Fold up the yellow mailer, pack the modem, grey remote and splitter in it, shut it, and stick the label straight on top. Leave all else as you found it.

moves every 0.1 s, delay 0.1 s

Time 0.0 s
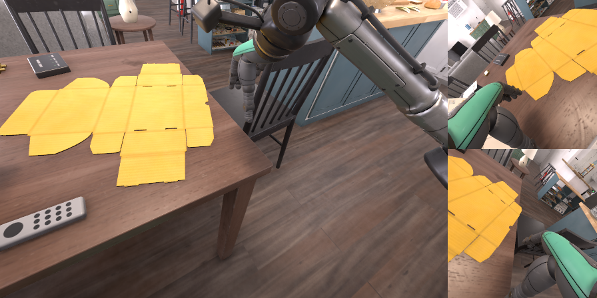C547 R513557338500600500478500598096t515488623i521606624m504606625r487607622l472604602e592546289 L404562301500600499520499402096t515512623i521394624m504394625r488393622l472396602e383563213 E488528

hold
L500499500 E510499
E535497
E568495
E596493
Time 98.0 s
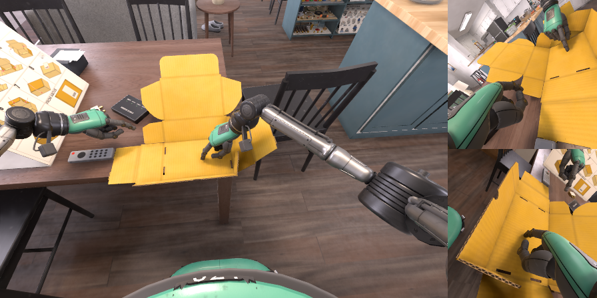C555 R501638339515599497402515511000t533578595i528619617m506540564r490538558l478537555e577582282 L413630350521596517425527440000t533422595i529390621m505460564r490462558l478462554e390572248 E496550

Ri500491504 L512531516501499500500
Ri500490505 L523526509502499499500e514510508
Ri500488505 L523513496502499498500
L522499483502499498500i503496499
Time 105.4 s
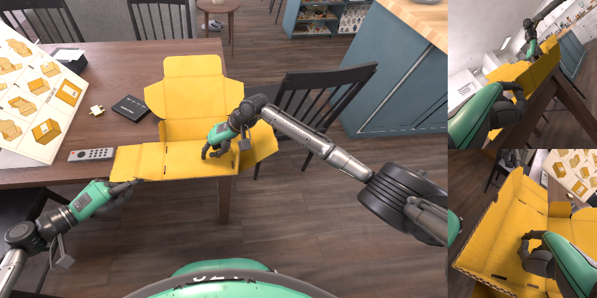C555 R500637339513599498402514512000t533578595i529610621m506540564r490538558l478537555e577582282 L431640307540581542446558439000t533422595i529391622m505460564r490462558l478462554e413590198 E496550

L516487531489509511500i500498499e465486539
Ri498476505 L525488525490510511500
L527491517492511511500
L523494510493512510500i500497499
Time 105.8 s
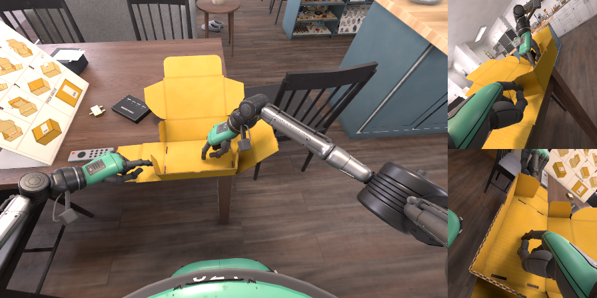C555 R500638339513599498402514512000t533578595i529610621m506540564r490538558l478537555e577582282 L437636319530592524429538441000t533422595i529391622m505460564r490462558l478462554e398585215 E496550

L521496504493512510500
L521498500493512511500
L523502494494513511500
L523506488495513510500
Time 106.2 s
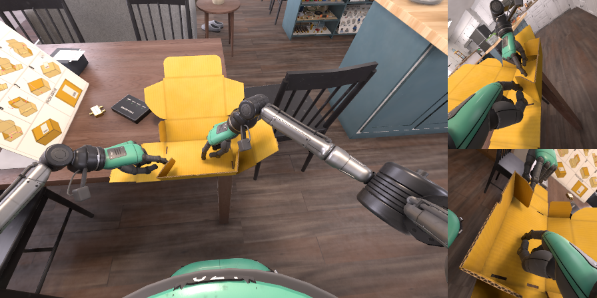C555 R500638339513599498402514512000t533578595i529610621m506540564r490538558l478537555e577582282 L445634321520597511416523450000t533422595i528390621m505460564r490462558l478462554e395583228 E496550

L516506490496509507500
L507502497498504502500i501500500
L497498502501496496500
Ri497476505 L489495503504490491500
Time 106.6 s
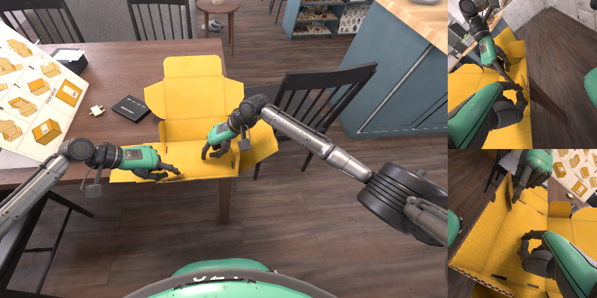C555 R500638339513599498402513512000t533578595i529610621m506540564r490538558l478537555e577582282 L452636317509600502407509463000t533422595i528389621m505460564r490462558l478462554e396583233 E496550

L484488501505489490500i501501500
L480481498504490492500
L478474490502490495500i500501501
L478469480501491498500
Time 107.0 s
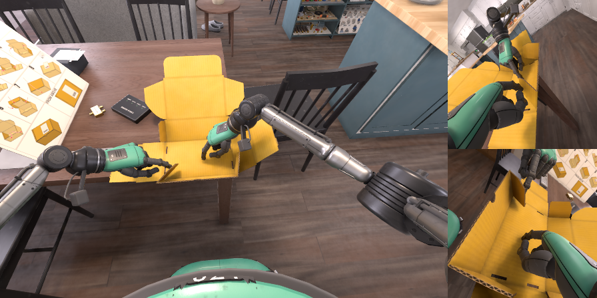C555 R500638339513599498402513512000t533578595i529610621m506540564r490538558l478537555e577582282 L447632317519598510415521452000t533422595i529390621m505460564r490462558l478462554e393581224 E496550

L482476473503491497500
L485490469506490493500
L486503470508490490500
L486510473510491488500
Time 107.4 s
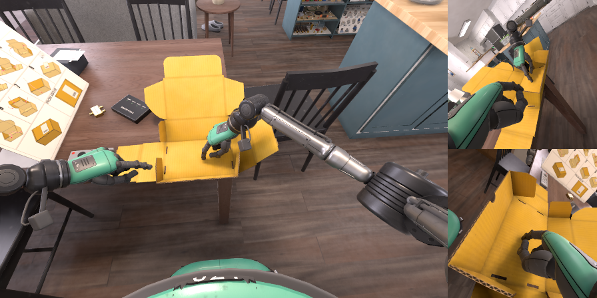C555 R500638339513599498402513512000t533578595i529610621m506540564r490538558l478537555e577582282 L438620306525595519426532441000t533422595i529390622m505460564r490462558l478462554e389572205 E496550

L486514475511491488500
L487514476510491489500
L492510484507494492500
hold
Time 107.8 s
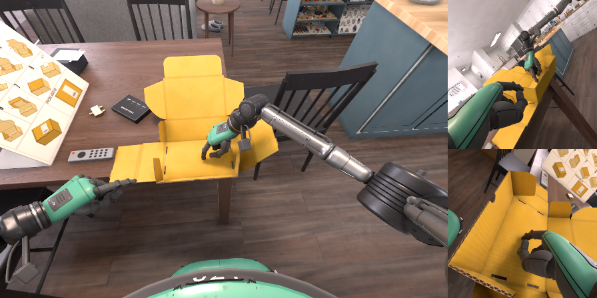C555 R500638339513599498402513512000t533578595i529610621m506540564r490538558l478537555e577582282 L432624295537585538442553438000t533422595i529390622m505460564r490462558l478462554e407578185 E496550

hold
hold
hold
L501500501
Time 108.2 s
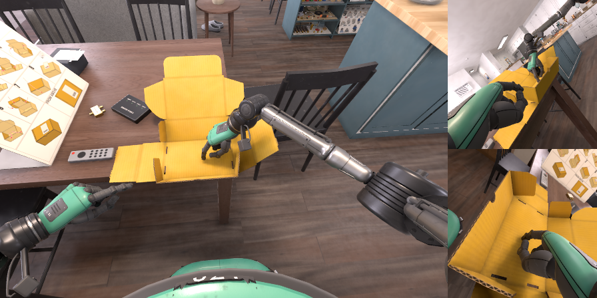C555 R500638339513599498402514512000t533578595i529610621m506540564r490538558l478537555e577582282 L431625294538583541445556438000t533422595i529390622m505460564r490462558l478462554e411579183 E496550

hold
Ri498476505 L501500501
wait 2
L490517501504500496500
L480533501509499491500
L477539501512498489500
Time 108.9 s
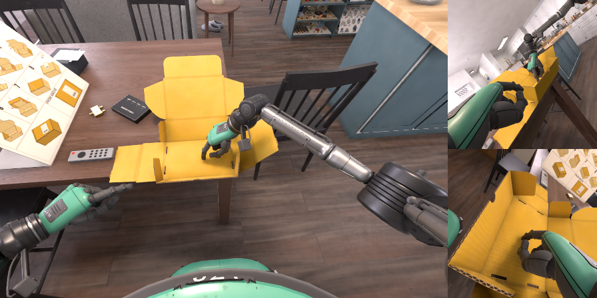C555 R500638339513599498402514512000t533578595i529610621m506540564r490538558l478537555e576582282 L430628294540581543446559440000t533422595i529390622m505460564r490462558l478462554e412581184 E496550

L478539502512498490500
L479539504511498490500
L482540507510498491500
L490541512507498494500
